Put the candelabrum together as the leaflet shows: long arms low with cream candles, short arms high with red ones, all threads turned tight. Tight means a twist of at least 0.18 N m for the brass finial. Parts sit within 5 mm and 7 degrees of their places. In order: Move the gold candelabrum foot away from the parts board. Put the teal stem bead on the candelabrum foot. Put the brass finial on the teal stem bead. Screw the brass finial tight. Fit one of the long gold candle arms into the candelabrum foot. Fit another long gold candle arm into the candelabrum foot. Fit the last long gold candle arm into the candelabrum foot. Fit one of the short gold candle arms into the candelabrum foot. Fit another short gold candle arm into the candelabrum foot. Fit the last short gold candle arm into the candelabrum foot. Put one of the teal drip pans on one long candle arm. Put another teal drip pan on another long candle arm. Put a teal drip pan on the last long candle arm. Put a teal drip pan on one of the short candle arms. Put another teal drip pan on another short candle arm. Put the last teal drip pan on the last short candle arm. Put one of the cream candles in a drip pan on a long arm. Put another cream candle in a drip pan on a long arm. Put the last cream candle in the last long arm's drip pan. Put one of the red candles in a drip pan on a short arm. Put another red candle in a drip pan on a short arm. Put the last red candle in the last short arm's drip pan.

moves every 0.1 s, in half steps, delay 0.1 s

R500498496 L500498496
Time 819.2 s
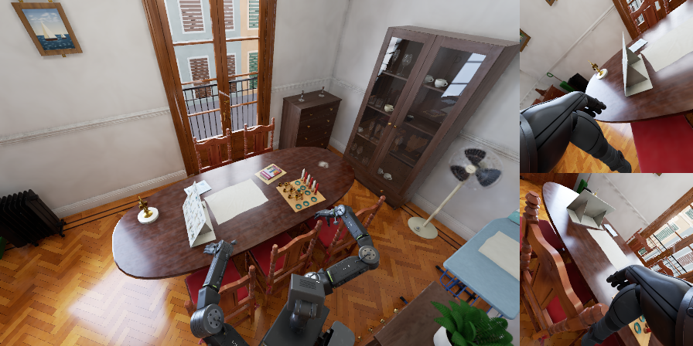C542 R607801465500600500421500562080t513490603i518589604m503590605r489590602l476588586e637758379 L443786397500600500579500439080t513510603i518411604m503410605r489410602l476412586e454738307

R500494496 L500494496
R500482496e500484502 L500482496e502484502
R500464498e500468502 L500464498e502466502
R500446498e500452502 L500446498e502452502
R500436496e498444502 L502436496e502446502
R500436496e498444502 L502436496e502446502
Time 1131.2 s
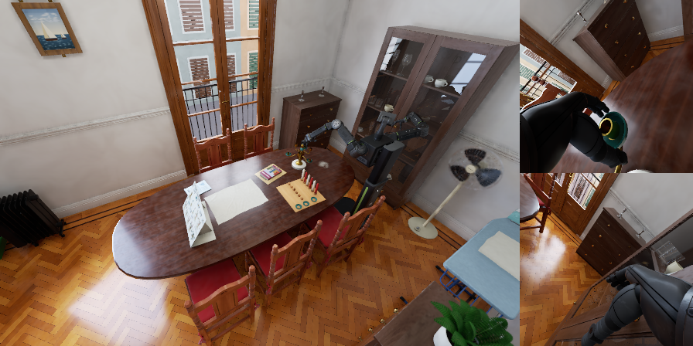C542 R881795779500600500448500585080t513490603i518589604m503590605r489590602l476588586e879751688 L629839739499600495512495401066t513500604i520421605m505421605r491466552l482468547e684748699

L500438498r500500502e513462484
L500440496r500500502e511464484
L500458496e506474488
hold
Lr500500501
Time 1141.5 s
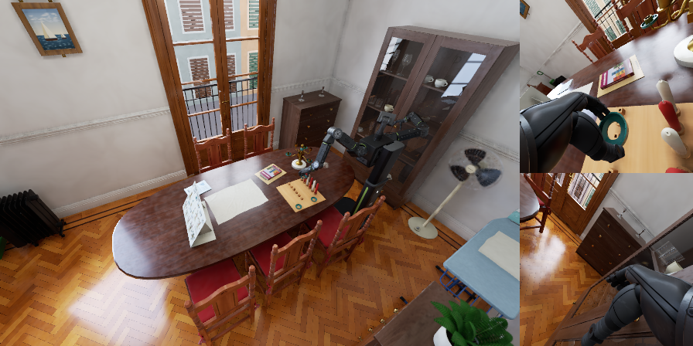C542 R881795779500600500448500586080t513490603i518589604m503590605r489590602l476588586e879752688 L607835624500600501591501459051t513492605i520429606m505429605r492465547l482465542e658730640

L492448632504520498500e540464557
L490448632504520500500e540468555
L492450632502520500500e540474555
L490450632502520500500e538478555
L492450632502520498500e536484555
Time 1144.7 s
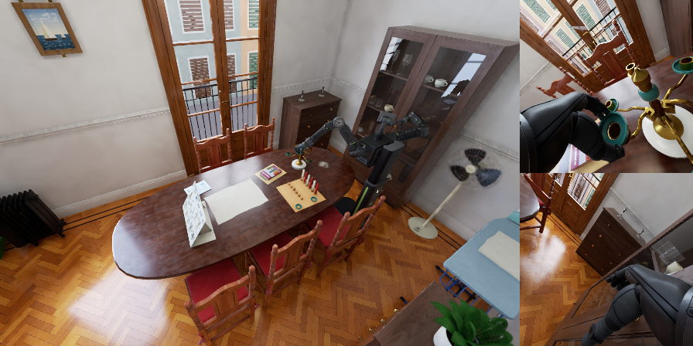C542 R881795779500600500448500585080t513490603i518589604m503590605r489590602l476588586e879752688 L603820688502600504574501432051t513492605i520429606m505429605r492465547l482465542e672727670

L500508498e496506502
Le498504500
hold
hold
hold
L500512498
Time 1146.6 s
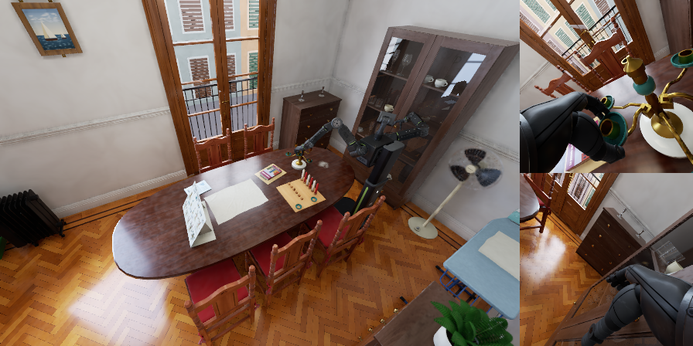C542 R881795779500600500448500585080t513490603i518589604m503590605r489590602l476588586e879752688 L603825688502600504574501432054t513494605i520427605m505428605r492465547l482465542e670731674

Lt500502500i500498500m500498500
Lt500505500i500495500m500494500r500500501l500500501
Lt500505500r500502502l500501503
Lr500501505l500502505
Ll500501503
L500494498r500500503
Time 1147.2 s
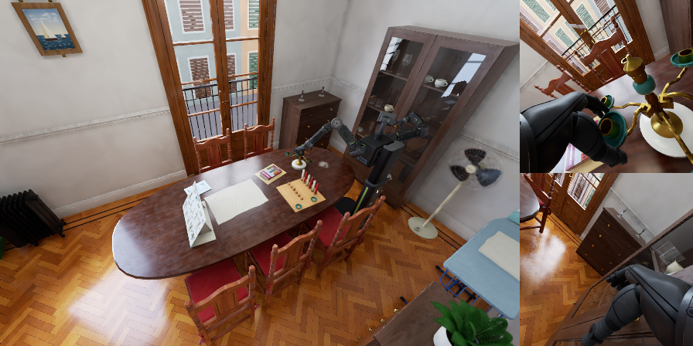C542 R881795779500600500448500585080t513490603i518589604m503590605r489590602l476588586e879752688 L603826688502600504574501432065t513500605i520422605m505422605r492466551l482467546e670731674

L500474498r500500502l500500501
L500452496
L500440496r500500503l501501503
L502440498
L500458498
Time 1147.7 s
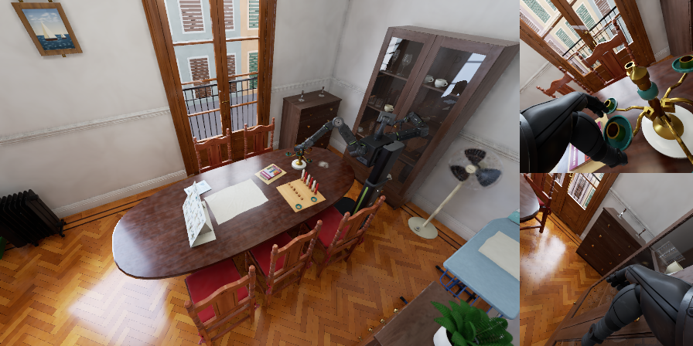C542 R881795779500600500448500585080t513490603i518589604m503590605r489590602l476588586e879752688 L603818688502600504574501432066t513500605i520422605m505421605r492466555l482467549e674727674

Ll500500501
hold
hold
hold
hold
L507504474t500501500i500498500m500499500
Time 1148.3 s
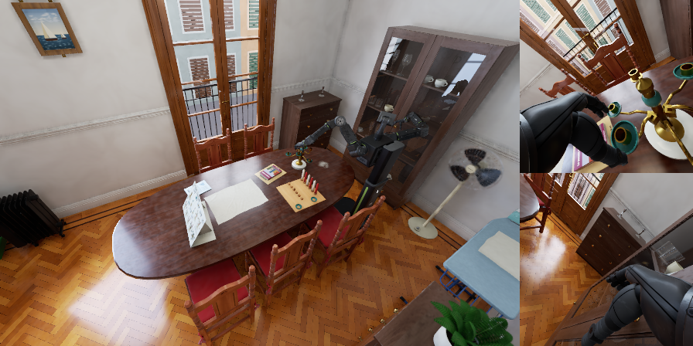C542 R881795779500600500448500585080t513490603i518589604m503590605r489590602l476588586e879752688 L603814688502600504574501432066t513500605i520422605m505421605r492466556l482467550e675726674

L514508450500498500500e495486472
L521514415500494500500i500499500e491480456
L528520387500492500500e488478446
L534524369498492500500e484482439
L537526361498492500500e480484437
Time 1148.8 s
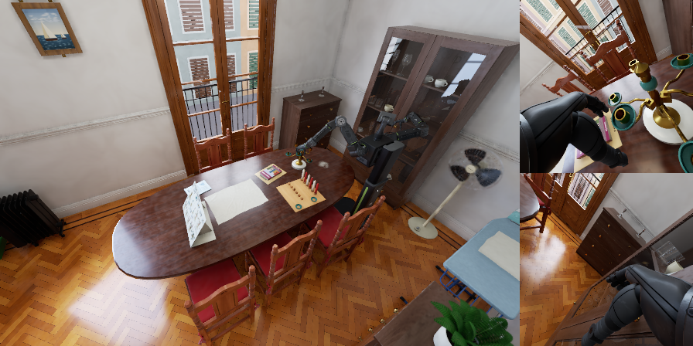C542 R881795779500600500448500585080t513490603i518589604m503590605r489590602l476588586e879752688 L607817674501600504576502435068t513501605i520420605m505421605r492466556l482467550e673723665

L539526359498490500500e478490437
L539526357498490500500e474494435
L539526357496490500500e474500433
L539528357496490500500e470506431
L539528357496490500500e470512429
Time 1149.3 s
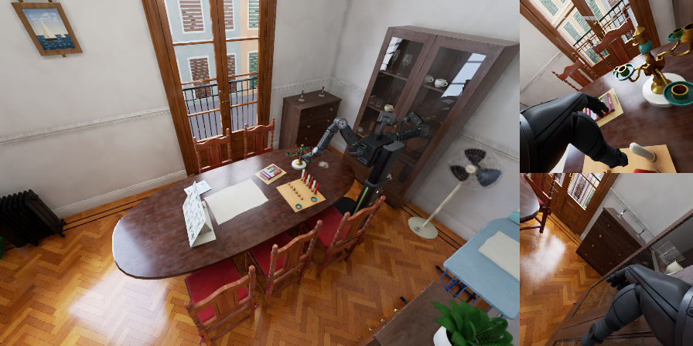C542 R881795779500600500448500585080t513490603i518589604m503590605r489590602l476588586e879752688 L614822645500600503580502440068t513501605i520420605m505421605r492466556l482467550e668722651

L537526357498490500500e468516427
L537526357498490500500e464528435
L539528357496490500500e456540449
L539530357496490500500
L537534359496490500500
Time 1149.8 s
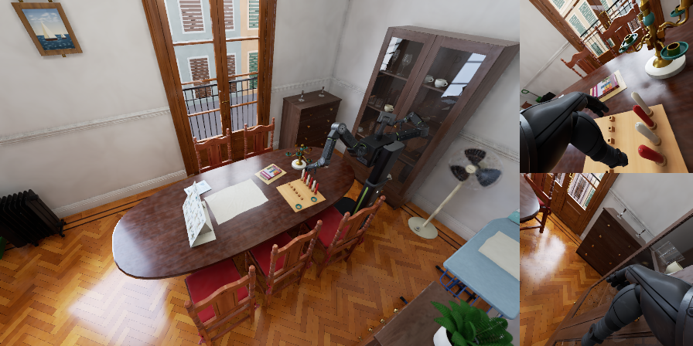C542 R881795779500600500448500585080t513490603i518589604m503590605r489590602l476588586e879752688 L622828615500600502584501446068t513501605i520420605m505421605r492466556l482467550e660728637

L536548365496490500500
L534564373496492500500
L530588391498492500500
L523608411498494500500e461602421
L516622438e466606429
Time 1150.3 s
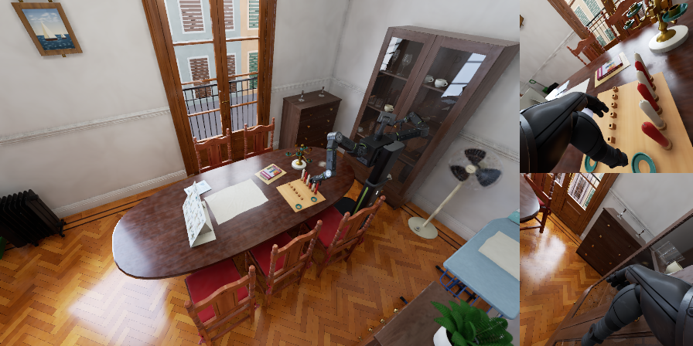C542 R881794778500600500448500585080t513490603i518589604m503590605r489590602l476588586e879752688 L629840589500600501587501451068t513501605i520420605m505421605r492466556l482467550e651743619

L509624460
L505604480498498500500
L502578492
L500544498
hold
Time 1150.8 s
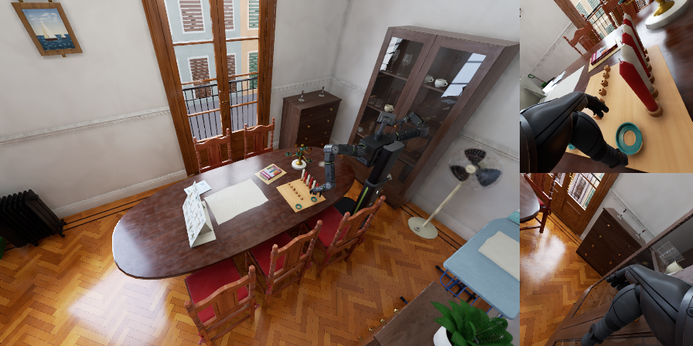C542 R881794778500600500448500585080t513490603i518589604m503590605r489590602l476588586e879752688 L631862582500600501588500453068t513501605i520420605m505421605r492466556l482467550e648759609

hold
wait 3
L500500502
L500500504
hold
hold
